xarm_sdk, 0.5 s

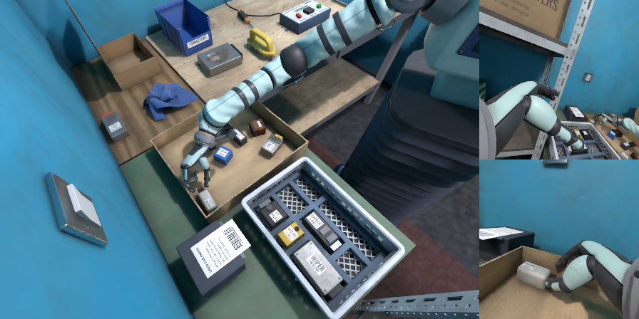R 576 -514 945, 50 47 -72, 85 -43 31, 15, tips 13 20 105, 13 59 105, 5 36 62. L 489 73 1205, -17 -91 -37, -95 25 -18, 81, tips 13 10 103, 18 -89 104, 3 -89 105. Base. Camera 740 -234 1525, -42 -33 -84, -52 85 -7
right.set_servo_cartesian([576.4, -514.3, 944.7, 156.8, -37.9, 77.8])
right.set_gripper_position(159)
right.move_thumb(12.6, 19.8, 104.8)
right.move_index(12.7, 58.6, 105.3)
right.move_middle(5.3, 36.4, 62.2)
left.set_servo_cartesian([488.7, 72.5, 1205.1, -153.8, -65.9, -128.7])
left.set_gripper_position(850)
left.move_thumb(12.7, 10.3, 103.3)
left.move_index(17.8, -89.0, 104.3)
left.move_middle(3.4, -89.5, 105.3)
base.move(0.0, 0.0, 0.0)

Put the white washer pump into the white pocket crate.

right.set_servo_cartesian([577.0, -512.8, 927.7, 156.8, -37.8, 77.7])
right.move_thumb(12.9, 19.6, 104.3)
right.move_index(13.0, 58.5, 105.2)
right.move_middle(5.3, 36.4, 62.7)
left.set_servo_cartesian([488.8, 72.5, 1204.9, -153.9, -65.9, -128.6])
base.move(-0.1, 0.0, 0.0)
